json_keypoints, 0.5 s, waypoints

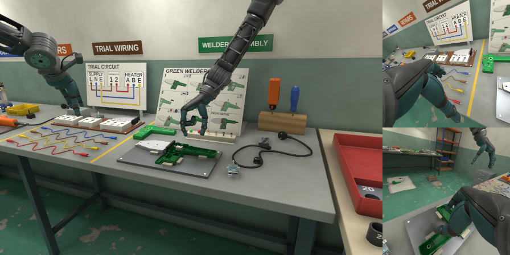R 145 -80 102, -41 6 -91, -9 99 11, 26, tips 15 18 124, 15 76 125, 7 43 75, -10 41 66. L 223 300 195, 5 -14 -99, -97 -25 -1, 96, tips 15 12 123, 21 -106 124, 4 -106 125, -13 -107 122. Base. Camera -571 6 399, 93 -10 -36, -13 -99 -4
{"right": {"points": [194.0, -87.0, 211.4, 146.9, -103.1, 99.8, 142.5, -57.1, 104.7], "thumb": [14.9, 18.0, 124.1], "index": [15.2, 75.5, 125.4], "middle": [6.5, 43.4, 74.6], "ring": [-9.8, 40.6, 66.3]}, "left": {"points": [217.3, 317.5, 313.4, 166.9, 286.0, 194.1, 279.3, 314.7, 195.4], "thumb": [15.0, 12.0, 123.1], "index": [21.1, -105.6, 124.2], "middle": [4.0, -106.2, 125.3], "ring": [-12.6, -106.9, 121.5]}, "base": [0.0, 0.0, 0.000]}

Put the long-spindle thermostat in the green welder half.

{"right": {"points": [131.2, -80.3, 200.1, 96.7, -130.7, 94.3, 67.6, -94.6, 96.8], "thumb": [15.5, 17.8, 124.0], "index": [15.2, 75.3, 125.3], "middle": [6.5, 43.4, 74.7], "ring": [-9.8, 40.6, 65.5]}, "left": {"points": [216.9, 317.4, 313.3, 166.5, 285.9, 194.0, 278.9, 314.5, 195.3]}, "base": [-0.2, -0.2, 0.000]}
